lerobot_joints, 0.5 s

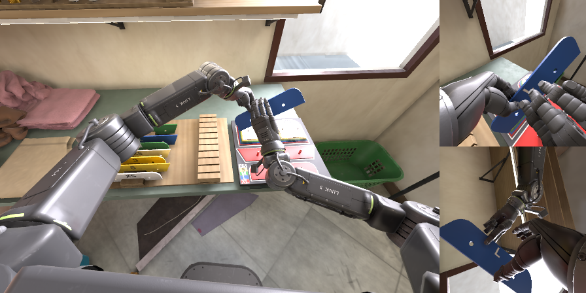R joints 43 43 -74 120 -57 -60 56, 555 -98 222, 96 -21 -18, 27 62 73, 81, tips 13 -8 104, 18 86 105, 3 86 105, -11 86 102, -23 84 88. L joints 71 16 -67 75 -109 57 -131, 608 -75 194, -23 -53 -82, -95 29 9, 0, tips 13 -33 104, 20 -45 105, 6 -44 105, -9 -36 47, -18 -35 43. Torso joints 718. Base. Head 4 51. Camera 130 5 582, 63 5 -78, 8 -100 0
{"right_j1.pos": 43.0, "right_j2.pos": 43.1, "right_j3.pos": -73.7, "right_j4.pos": 119.9, "right_j5.pos": -57.1, "right_j6.pos": -60.0, "right_j7.pos": 56.0, "right_grip.pos": 100, "right_thumb_x.pos": 12.7, "right_thumb_y.pos": -7.9, "right_thumb_z.pos": 103.9, "right_index_x.pos": 18.0, "right_index_y.pos": 86.5, "right_index_z.pos": 105.1, "right_middle_x.pos": 3.0, "right_middle_y.pos": 86.0, "right_middle_z.pos": 104.8, "right_ring_x.pos": -10.6, "right_ring_y.pos": 86.2, "right_ring_z.pos": 102.3, "right_little_x.pos": -23.1, "right_little_y.pos": 84.3, "right_little_z.pos": 87.7, "left_j1.pos": 71.4, "left_j2.pos": 15.9, "left_j3.pos": -66.6, "left_j4.pos": 74.7, "left_j5.pos": -109.2, "left_j6.pos": 56.6, "left_j7.pos": -131.4, "left_grip.pos": 0, "left_thumb_x.pos": 12.8, "left_thumb_y.pos": -33.1, "left_thumb_z.pos": 103.7, "left_index_x.pos": 20.1, "left_index_y.pos": -45.2, "left_index_z.pos": 105.4, "left_middle_x.pos": 5.8, "left_middle_y.pos": -43.5, "left_middle_z.pos": 105.3, "left_ring_x.pos": -8.9, "left_ring_y.pos": -36.0, "left_ring_z.pos": 46.7, "left_little_x.pos": -18.1, "left_little_y.pos": -34.8, "left_little_z.pos": 42.9, "t1.pos": 717.9, "forward.pos": 0.0, "left.pos": 0.0, "turn_left.pos": 0.0, "pan.pos": 4.4, "tilt.pos": 51.0}

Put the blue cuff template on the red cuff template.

{"right_j1.pos": 43.8, "right_j2.pos": 43.0, "right_j3.pos": -72.1, "right_j4.pos": 119.2, "right_j5.pos": -48.5, "right_j6.pos": -58.9, "right_j7.pos": 55.8, "right_grip.pos": 87, "right_thumb_x.pos": 12.8, "right_thumb_y.pos": -2.3, "right_thumb_z.pos": 104.3, "right_index_x.pos": 17.9, "right_index_y.pos": 82.9, "right_index_z.pos": 105.3, "right_middle_x.pos": 3.0, "right_middle_y.pos": 82.4, "right_middle_z.pos": 105.8, "right_ring_x.pos": -10.6, "right_ring_y.pos": 82.2, "right_ring_z.pos": 102.3, "right_little_x.pos": -23.1, "right_little_y.pos": 82.3, "right_little_z.pos": 88.7, "left_j1.pos": 71.4, "left_j2.pos": 15.9, "left_j3.pos": -66.6, "left_j4.pos": 74.7, "left_j5.pos": -109.2, "left_j6.pos": 56.6, "left_j7.pos": -131.4, "left_grip.pos": 0, "left_thumb_x.pos": 13.2, "left_thumb_y.pos": -51.0, "left_thumb_z.pos": 95.8, "left_index_x.pos": 17.9, "left_index_y.pos": -35.1, "left_index_z.pos": 101.0, "left_middle_x.pos": 4.4, "left_middle_y.pos": -33.9, "left_middle_z.pos": 99.8, "left_ring_x.pos": -9.1, "left_ring_y.pos": -36.2, "left_ring_z.pos": 46.3, "left_little_x.pos": -17.7, "left_little_y.pos": -34.8, "left_little_z.pos": 43.0, "t1.pos": 717.9, "forward.pos": 0.0, "left.pos": -0.1, "turn_left.pos": 0.0, "pan.pos": 4.5, "tilt.pos": 51.0}
